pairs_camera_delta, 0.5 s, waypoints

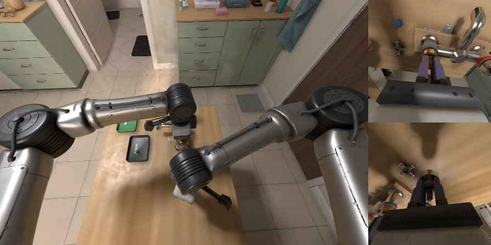R 13 200 449, 0 56 83, -35 78 -52, 21. L -9 42 525, 0 56 83, -7 -83 56, 10. Base. Camera 587, 0 -56 -83

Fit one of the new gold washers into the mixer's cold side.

R: position x=+0 y=+0 z=+0 grip=-20 | L: position x=+0 y=+6 z=+10 grip=-10 | base forward=+0 left=+0 turn_left=+0.0
